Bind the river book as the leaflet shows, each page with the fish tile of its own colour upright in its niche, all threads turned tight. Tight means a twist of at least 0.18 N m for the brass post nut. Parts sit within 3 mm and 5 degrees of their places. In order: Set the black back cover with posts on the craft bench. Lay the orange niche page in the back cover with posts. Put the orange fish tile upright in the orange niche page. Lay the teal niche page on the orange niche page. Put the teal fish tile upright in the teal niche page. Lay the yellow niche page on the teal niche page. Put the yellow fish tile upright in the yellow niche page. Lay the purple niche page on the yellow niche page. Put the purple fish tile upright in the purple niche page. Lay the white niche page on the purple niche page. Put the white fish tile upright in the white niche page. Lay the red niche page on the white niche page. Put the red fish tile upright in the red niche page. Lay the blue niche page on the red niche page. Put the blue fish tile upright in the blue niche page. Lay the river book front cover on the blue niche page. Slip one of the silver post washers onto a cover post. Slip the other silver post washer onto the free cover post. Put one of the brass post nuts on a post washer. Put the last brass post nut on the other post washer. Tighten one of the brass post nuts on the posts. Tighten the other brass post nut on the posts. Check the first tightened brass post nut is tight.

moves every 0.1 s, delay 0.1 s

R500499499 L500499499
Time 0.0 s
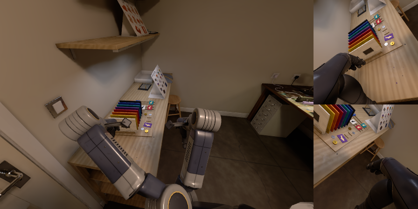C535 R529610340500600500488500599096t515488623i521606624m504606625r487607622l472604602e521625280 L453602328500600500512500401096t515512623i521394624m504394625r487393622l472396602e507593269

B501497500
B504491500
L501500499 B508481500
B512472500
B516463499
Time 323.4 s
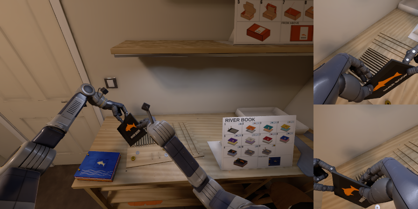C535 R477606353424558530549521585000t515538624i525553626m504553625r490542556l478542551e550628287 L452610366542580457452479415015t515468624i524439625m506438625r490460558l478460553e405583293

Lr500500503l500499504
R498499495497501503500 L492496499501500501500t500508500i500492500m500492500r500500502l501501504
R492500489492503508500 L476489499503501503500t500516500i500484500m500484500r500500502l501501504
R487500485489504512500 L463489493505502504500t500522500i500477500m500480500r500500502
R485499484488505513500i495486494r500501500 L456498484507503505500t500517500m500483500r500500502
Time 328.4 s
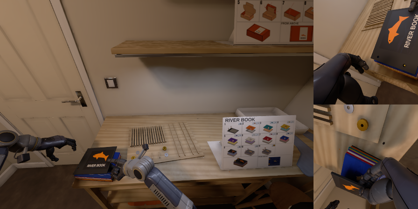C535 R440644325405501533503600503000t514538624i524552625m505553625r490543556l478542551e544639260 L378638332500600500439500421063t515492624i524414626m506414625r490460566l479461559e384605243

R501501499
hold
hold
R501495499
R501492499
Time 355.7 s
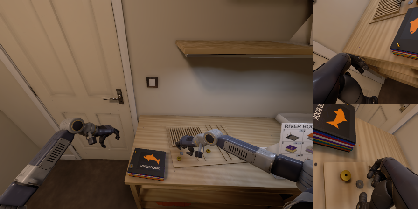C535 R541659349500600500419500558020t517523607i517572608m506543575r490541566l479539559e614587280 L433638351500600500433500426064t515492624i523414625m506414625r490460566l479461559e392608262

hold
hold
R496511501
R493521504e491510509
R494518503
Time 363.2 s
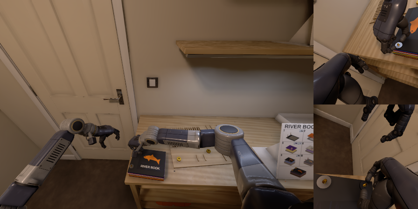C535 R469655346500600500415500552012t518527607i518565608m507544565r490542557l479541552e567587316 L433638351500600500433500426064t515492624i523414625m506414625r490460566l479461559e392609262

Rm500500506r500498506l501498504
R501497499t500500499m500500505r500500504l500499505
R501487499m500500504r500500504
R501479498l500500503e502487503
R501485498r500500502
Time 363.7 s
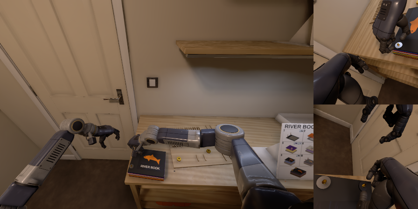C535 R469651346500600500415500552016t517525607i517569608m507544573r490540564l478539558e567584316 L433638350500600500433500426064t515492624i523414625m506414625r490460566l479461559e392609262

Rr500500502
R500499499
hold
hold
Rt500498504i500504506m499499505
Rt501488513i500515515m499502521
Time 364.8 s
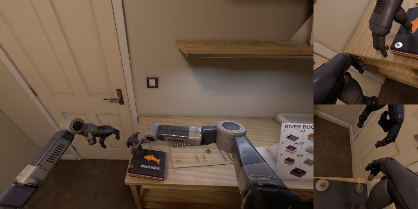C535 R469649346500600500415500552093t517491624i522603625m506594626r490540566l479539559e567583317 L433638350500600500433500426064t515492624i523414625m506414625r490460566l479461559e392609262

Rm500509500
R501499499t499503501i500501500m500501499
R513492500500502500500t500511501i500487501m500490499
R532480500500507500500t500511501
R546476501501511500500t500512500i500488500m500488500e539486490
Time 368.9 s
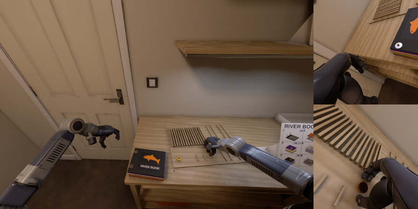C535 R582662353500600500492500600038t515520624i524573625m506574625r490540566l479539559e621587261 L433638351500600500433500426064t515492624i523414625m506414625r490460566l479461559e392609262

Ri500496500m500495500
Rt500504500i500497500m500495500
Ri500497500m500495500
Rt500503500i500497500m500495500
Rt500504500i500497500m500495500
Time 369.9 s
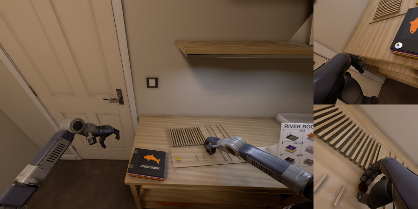C535 R582662353500600500492500600021t515527625i524564626m506563626r490540566l479539559e621587261 L433638351500600500433500426064t515492624i523414625m506414625r490460566l479461559e392609262

Ri500494500
Ri500493500
Rt501505499i500498499m500498500
Rt501512498i499497498m500496499r500500498l500500498
Rt502517496i499495497m500494498r500500497l501500497
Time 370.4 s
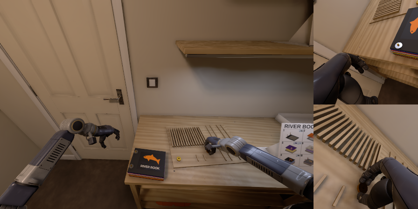C535 R582661353500600500492500600020t515526624i524560626m506563625r490540566l479539559e621587261 L433638351500600500433500426064t515492624i523414625m506414625r490460566l479461559e392609262

Ri499493498m500494498
Ri499492497m500492497r500500497l501501497
Rr500500497
Rt502515496l500500498
Rr500500497l500500498
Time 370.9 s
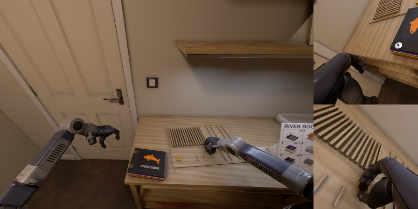C535 R582662353500600500492500600017t515529624i524560625m507562625r490540561l479540555e621587261 L433638351500600500433500426064t515492624i523414625m506414625r490460566l479461559e392609262

hold
Ri498493498r500501497l500501498
R499493499
R495485499500499500500
R481477498500494500500r500501498l500501499e502485508
R465471497501490500500e501481514
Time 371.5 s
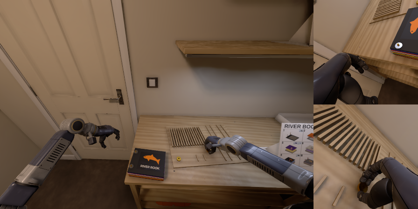C535 R580658353500600500491500600018t515529624i524561625m507562625r490541558l479540552e622583262 L432638351500600500433500426064t515492624i523414625m506414625r490460566l479461559e392609262

R456469496500488500500
R453471496500487500500r499502499l500501499
R452475496500486500500
R450479496500486500500e491488529
R449485496500486500500
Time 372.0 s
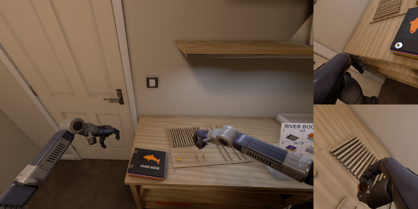C535 R556643352500600500467500594017t515529624i524561625m507562625r490543556l478542551e620575274 L433638351500600500433500426064t515492624i523414625m506414625r490460566l479461559e392609262

R447491495500485500500
R446495495500485501500e481502533
R446498495500485501500e477501535
R447499496500485500500e475501535
R447499496500485500500e472503534
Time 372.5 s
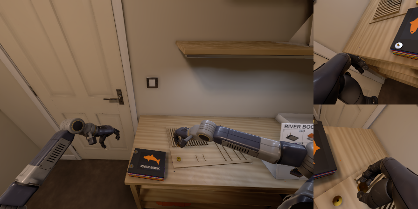C535 R526640349500600500442500581017t515529624i524561625m507562625r490543556l478542551e609575293 L433638351500600500433500426064t515492624i523414625m506414625r490460566l479461559e392609262

R446499496500485501500e468503533
R446500495500485501500e466503531
R447501495501485500500e463504529
R447502495501485500500e460503527
R447503495500485501500e458504524
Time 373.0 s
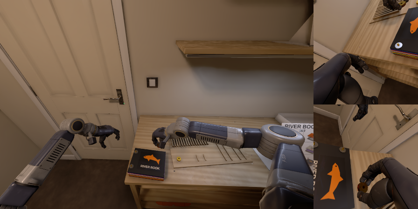C535 R497640347501600500421501561017t515529624i524561625m507562625r490543556l478542551e589576309 L433638351500600500433500426064t515492624i523414625m506414625r490460566l479461559e392608262

R447504496500485501500e456506521
R447505496501485501500e453508518
R451505495501486500500e457508513
R471503496500492500500e473504507
R492501498500498501500e491502502
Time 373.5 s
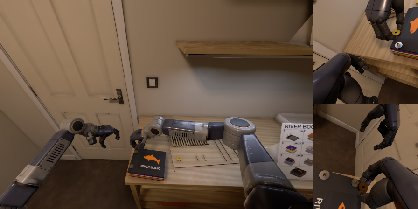C535 R469643345501600500407501537017t515529624i524561625m507562625r490543556l478542551e568579317 L433638350500600500433500426064t515492624i523414625m506414625r490460566l479461559e393609262

R502499500e499502500
hold
hold
hold
R501500499
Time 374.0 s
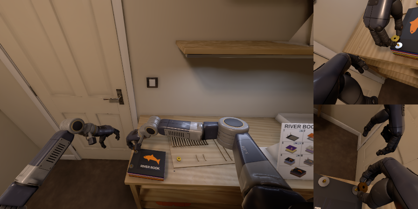C535 R468643345500600500407500537017t515529624i524561625m507562625r490543556l478542551e568579317 L433638350500600500433500426064t515492624i523414625m506414625r490460566l479461559e392609262

R502500499
hold
hold
hold
R500504498
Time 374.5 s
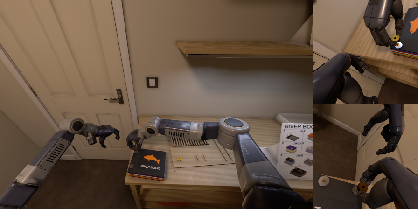C535 R469643345500600500407500537017t515529624i524561625m507562625r490543556l478542551e568580317 L433638350500600500433500426064t515492624i523414625m506414625r490460566l479461559e392609262

R500508498500499500500
R500508498
R501506499
R501505499
R501503499
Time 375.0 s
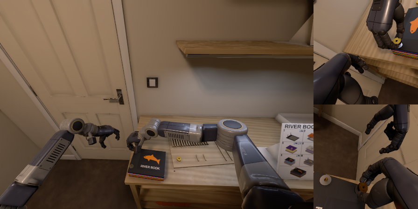C535 R468647345500600500407500536017t515529624i524561625m507562625r490543556l478542551e568582317 L433638350500600500433500426064t515492624i523414625m506414625r490460566l479461559e392609262

R501502499
R501502499
hold
hold
hold
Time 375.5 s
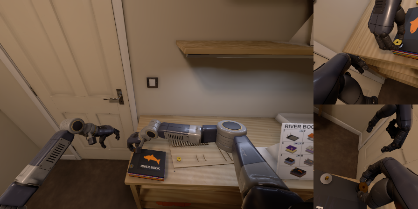C535 R468648345500600500407500536017t515529624i524561625m507562625r490543556l478542551e568583317 L433638350500600500433500426064t515492624i523414625m506414625r490460566l479461559e392609262

R501501499
R501502499500503500500
R501502499500515499500e497510498
R501501499500528499500e496518496
R501500499501534500500
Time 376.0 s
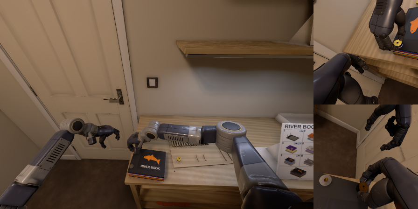C535 R468649345501600500414501550017t515529624i524561625m507562625r490543556l478542551e567587316 L433638350500600500433500426064t515492624i523414625m506414625r490460566l479461559e392609262

R501500499501540500500
R501500499500547500500
R501500500500551500500e461512500
R501500500501553500500
R501499500501554500500t501515496i499494499m499492497e447506496
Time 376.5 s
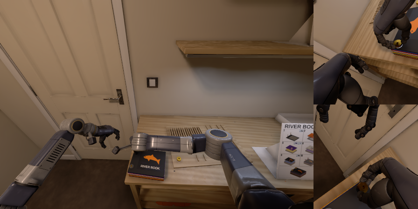C535 R468649345500600499480500598017t515528625i524560625m507562625r490543556l478542551e551594315 L433638351500600500433500426064t515492624i523414625m506414625r490460566l479461559e392609262

R501499500500554499500
R501499499500539499500
R501500498500516499500
hold
R502499498500500500500
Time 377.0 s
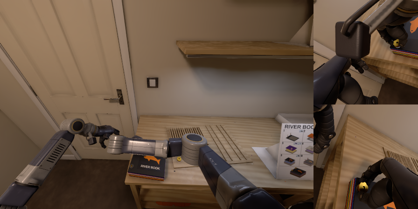C535 R469649345500600500544500590017t514529624i524560626m506562625r490543556l478542551e535596312 L433638351500600500433500426064t515492624i523414625m506414625r490460566l479461559e393609262

hold
R501500499t503514496i499494498m500493497
Rt501506499i499497499m500497499
Rt500499500i500501500m500501500
Rt500498500i500502500m500502500
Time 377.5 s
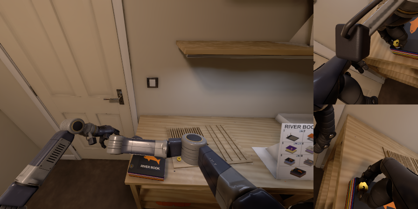C535 R469649345500600500544500590021t514527625i524562626m506563625r490543556l478542551e535596312 L433638351500600500433500426064t515492624i523414625m506414625r490460566l479461559e393609262

Rt500497500i500503500m500503500
Rt500496500i500504500m500504500
Rt500494500i500509500m500506500r500499502l500499501
Rt501498500r500498506l501498505
Ri500504499r500499504l500498503
Rr501497504l501498505
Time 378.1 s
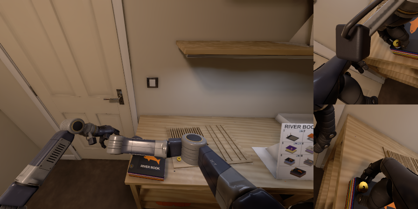C535 R469649345500600500544500590033t515523625i524571626m506570625r490541560l478540554e535596312 L433638351500600500433500426064t515492624i523414625m506414625r490460566l479461559e393609262

R501499499r501498504l500500503
R501491499
R501481499r500500502l500500502e500489505
R501483499r499501503l501499502
Rl501499502
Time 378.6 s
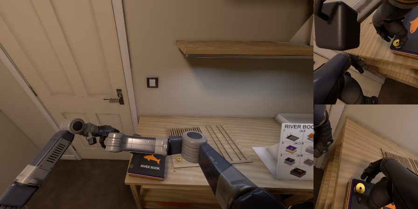C535 R469644345500600500544500590032t515523625i524570625m506570625r490540564l478539558e535593314 L433638351500600500433500426064t515492624i523414625m506414625r490460566l479461559e393609262

R501498499
hold
Rt500499500i500501500m500501500
R517496498500495500500t500497500i500504500m500504500 L500499492
R539491495500489500500 L499499482
R552489493500485500500e564502503 L499499476
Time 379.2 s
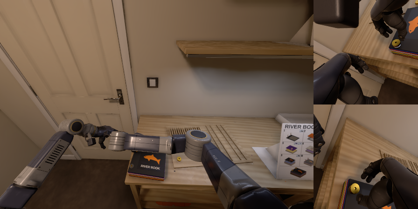C535 R477642344500600500537500593037t515521625i524573625m506573625r490540566l479539559e546594315 L433638347500600500433500426064t515492624i523414625m506414625r490460566l479461559e393610259

R555491492500483500500e568499498 L500499475
R554495492500483500500e568497491 L498499476
R553498493499484500500 L497500476
R553501493499484500500 L497500476
R553504492500484500500e567496466 L497500476
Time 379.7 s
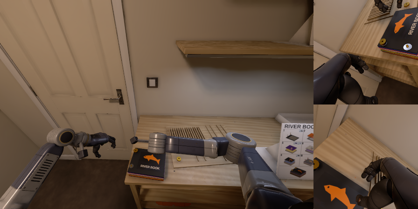C535 R506640341500600500505500600039t515520625i524574625m506574625r490540566l479539559e583593308 L431638334500600500433500426064t515492624i523414625m506414625r490460566l479461559e392615247

R551511493500484500500e561493460 L499499483
R549521493499485500500e553494455
R545529494500487500500e544497453
R541532495500488500500
R528523496500491500500
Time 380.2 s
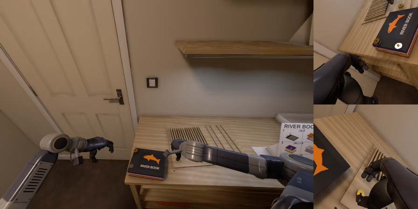C535 R531652338500600500478500598039t515520625i524574625m506574625r490540566l479539559e611591284 L430638330500600500433500426064t515492624i523414625m506414625r490460566l479461559e392616244

R512509498
R502501499 L499499499
hold
hold
hold
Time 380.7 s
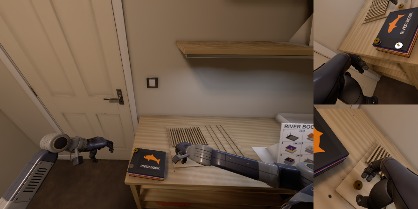C535 R534655338500600500475500597039t515520625i524574625m506574625r490540566l479539559e613590281 L430638330500600500433500426064t515492624i523414625m506414625r490460566l479461559e392616244

hold
R499499499
hold
hold
hold
R499509504
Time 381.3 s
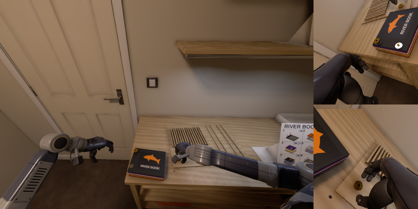C535 R534655338500600500475500597039t515520625i524574625m506574625r490540566l479539559e613590281 L430638330500600500433500426064t515492624i523414625m506414625r490460566l479461559e392616244

R498518508
R499518505
R500512501
R500506499
hold
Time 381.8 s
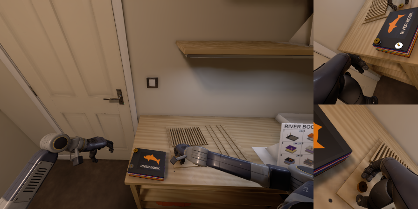C535 R533662340500600500475500597039t515520625i524574625m506574625r490540566l479539559e610595281 L430638330500600500433500426064t515492624i523414625m506414625r490460566l479461559e392616244

hold
Rt500505500i500496500m500496500
Rt500506500i500495500m500495500
Rm500495500
Rt500506500i500495500m500495500
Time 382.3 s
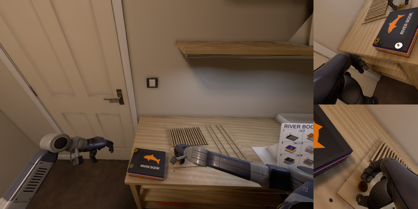C535 R533662340500600500475500597031t515523625i524570625m506570625r490540566l479539559e610595282 L430638330500600500433500426064t515492624i523414625m506414625r490460566l479461559e392616244

Rt500506500i500495500m500495500
Rt500506499m500495500
Rt500508499i500495500m500495500
Rt500507499i500495500m500495500
Ri499495500m500495500
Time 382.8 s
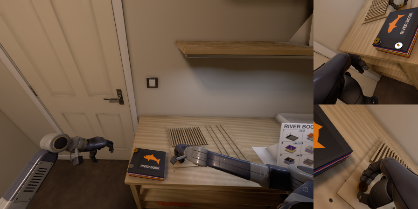C535 R533662340500600500475500597020t514528625i524563626m506563626r490540566l479539559e610595282 L430638330500600500433500426064t515492624i523414625m506414625r490460566l479461559e392616244

Rt501502500i499499500m500499500
Rt501507498i499497499m500498498r500500499l500500499
Rt502513496i499495498m500496497r500500497l500500497
Rt502516495i499493498m500494497l501500497
Ri499493498r500500497
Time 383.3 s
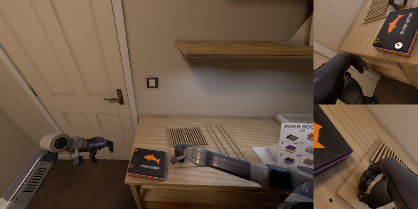C535 R533662340500600500475500597017t515529624i524563625m506561625r490540564l479539557e610595281 L430638330500600500433500426064t515492624i523414625m506414625r490460566l479461559e392616244

Rm499494498r500500497l501501497
Rt501514496
Rr500500497
R500499499i499492498m500494498r500501497l500500498
R500493499
R497485499500499500500r500501497l500500498e502488507
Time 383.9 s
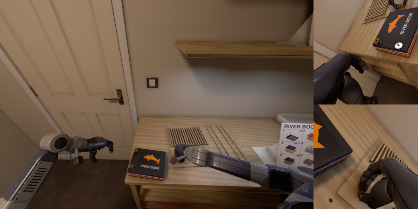C535 R533662340500600500475500597017t515530624i524563626m506561625r490540559l479540554e611594281 L430638330500600500433500426064t515492624i523414625m506414625r490460566l479461559e392616244

R486473496500494500500
R473464493500489500500
R465463491500486500500r500501499l500501499
R460466490500484500500e484477530
R457475489500483500500
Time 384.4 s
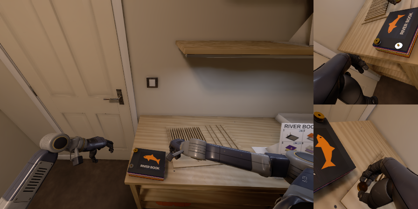C535 R521645337500600500458500591017t514530624i524562626m506561625r490541557l478541552e607583293 L430638330500600500433500426064t515492624i523414625m506414625r490460566l479461559e392616244

R455484489500482500500i498492497r500501499l500501499
R454492489500481500500
R454497488500481500500e470495526
R454500489500482501500e469496524
R455501489500482501500e466497522
